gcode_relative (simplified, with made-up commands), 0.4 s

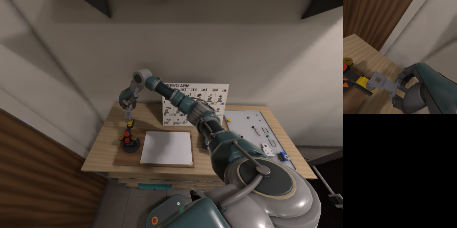R 652 -52 198, 2 3 -100, 50 86 3, 29, tips 14 26 124, 23 69 125, 6 70 125, -10 43 56, -22 42 51. Base. Head -29 50. Camera 123 -40 694, 56 -31 -77, -49 -87 0

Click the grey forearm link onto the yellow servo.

G91 G1 X1.0 Y0.8 Z-1.6 A0.0 B0.0 C0.0 S13.9
